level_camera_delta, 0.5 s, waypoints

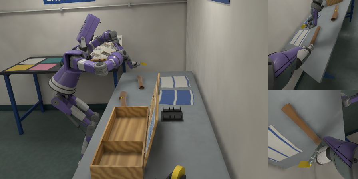R 10 598 2114, 88 14 45, -29 92 28, 0, tips 7 53 120, 20 33 118, 6 47 63, -10 43 55. L -196 585 2381, -16 98 13, -74 -21 64, 30, tips 55 -104 74, 27 -143 97, 5 -153 102, -18 -145 97. Base. Camera 1628, -2 37 93, 100 6 0

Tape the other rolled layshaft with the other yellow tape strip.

R503511492530524516500t511521490i503487491m500498500 Lt500500500i500500500m500500500 B500500500
